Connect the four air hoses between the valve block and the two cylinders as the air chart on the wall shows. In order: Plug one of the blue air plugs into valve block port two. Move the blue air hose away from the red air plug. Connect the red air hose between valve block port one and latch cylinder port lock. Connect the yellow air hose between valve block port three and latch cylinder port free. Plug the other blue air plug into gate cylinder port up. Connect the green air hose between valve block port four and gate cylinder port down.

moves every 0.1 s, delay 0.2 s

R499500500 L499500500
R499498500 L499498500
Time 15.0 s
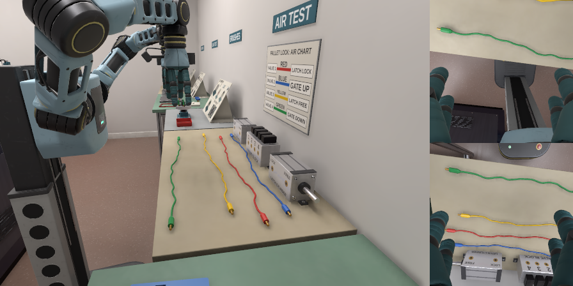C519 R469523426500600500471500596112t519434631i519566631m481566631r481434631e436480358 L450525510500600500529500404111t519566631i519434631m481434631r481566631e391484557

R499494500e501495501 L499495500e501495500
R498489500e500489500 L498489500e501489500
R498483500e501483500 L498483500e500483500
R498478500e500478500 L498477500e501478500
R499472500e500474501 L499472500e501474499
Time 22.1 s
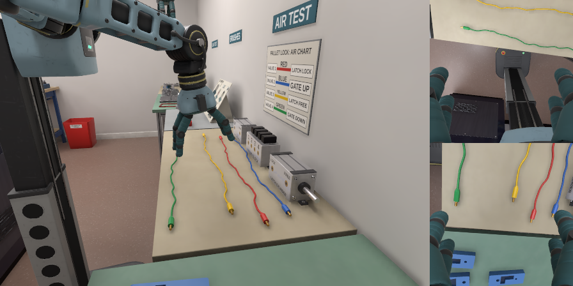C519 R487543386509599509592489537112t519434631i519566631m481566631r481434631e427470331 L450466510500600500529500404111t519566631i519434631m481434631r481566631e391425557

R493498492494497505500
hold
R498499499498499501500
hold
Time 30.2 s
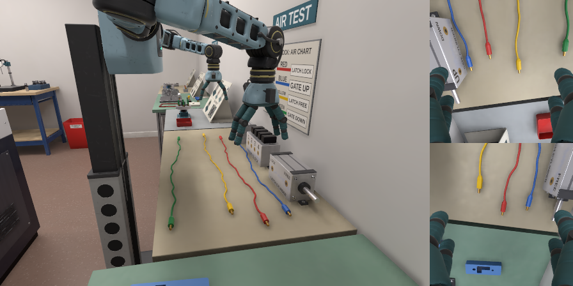C519 R524543397500600500595500531112t519434631i519566631m481566631r481434631e463471353 L495543561500600500400500501111t519566631i519434631m481434631r481566631e434472604

R500503500t500503501i500496502m500496502r500504502 L500503500t500489500i500511500m500511500r500489500
R500507500t500513504i500480505m500480505r500520505 L500506499t500488500i500512500m500512500r500488500
R500513500t500505501i500493502m500493502r500507502 L501513498500499500500t500489500i500511500m500511500r500489500
R502519500t500515503i500476504m500476504r500524504 L503519497500498500500t500489499i500510499m500510499r500490499
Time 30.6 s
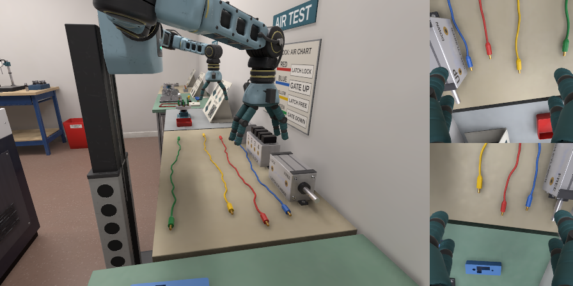C519 R524543397500600500595500531112t519435632i519564632m481564632r481436632e464471353 L496543561500600500400500501106t519561632i519438632m481438632r481562632e434472604

R503525500t500495497i500508496m500508496r500492496 L505525497500498500500t500489500i500511500m500511500r500489500
R504528501500501500500t500505501i500492501m500492501r500508501 L507528496500497500500t500489500i500511500m500511500r500489500
R504530500t500491497i500514496m500514496r500486496 L507529496500497499500t500488500i500512500m500512500r500488500
R504530501i500509497m500509497r500491497 L506529496500497499500t500488500i500511500m500511500r500489500
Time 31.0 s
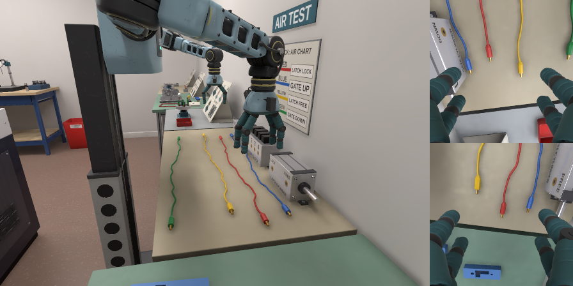C519 R525550397499600500595501531091t519444633i519551635m481551635r481449635e467473354 L497550561499600500400499499079t519547631i519451631m481451631r481549631e439474603

R504530500 L506528496t500488500i500511500m500511500r500489500
R505529501 L506528496500498499500t500493500i500512500m500512500r500488500
R507529501 L507529497500497499500t500495500i500506500m500506500r500494500
R508529501500501499500 L508529497t500496500i500505500m500505500r500495500
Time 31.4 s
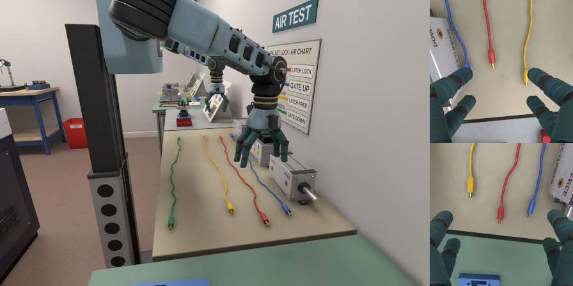C519 R527560397499600500595501530107t519438631i519561632m481561632r481439632e470477356 L500560559499600500400499496053t519533631i519464631m481464631r481536631e444477601

R509528502 L508529496500497500500t500496499i500505499m500505499r500495499
R509528502 L507529496t500488497i500518496m500518496r500482496e518509492
R509528501 L507529497500497499500t500496499i500507499m500507499r500493499
R509529501 L507529497t500502501i500499501m500499501r500501501
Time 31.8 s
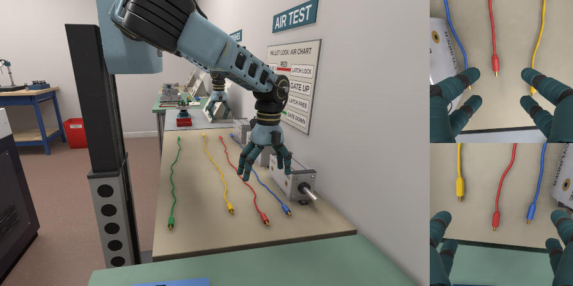C519 R530569397499600500596501529108t519438631i519562631m481562631r481438631e474480358 L503569558499600500400499493042t519528631i519470631m481470631r481530631e448480600

R510529502 L506529498500497499500
R511528502 L504529498i500494501m500494501r500506501
R510523503 L502524499
R508517502 L501518499500499499500
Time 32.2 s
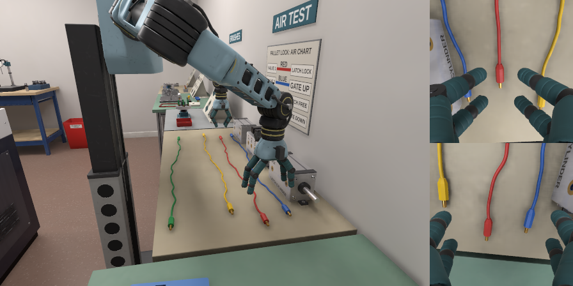C519 R534580398499600500596501529109t519437631i519562631m481562631r481438631e479487363 L506580557500600500401500490037t519527631i519474631m481474631r481526631e454485596

R504509501 L499511500
R501504500500501499500
hold
hold
